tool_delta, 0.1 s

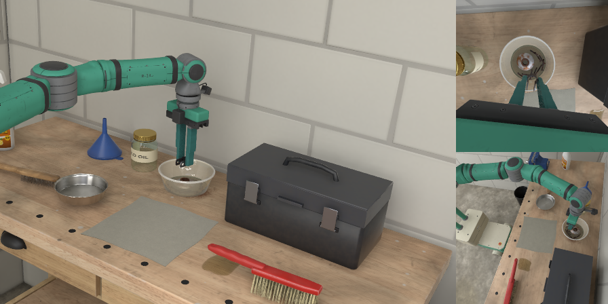R -70 717 1614, 0 100 0, 73 0 -69, 28. Camera 826, 3 39 92, 100 -8 0

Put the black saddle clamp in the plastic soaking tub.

R503496500501500498490
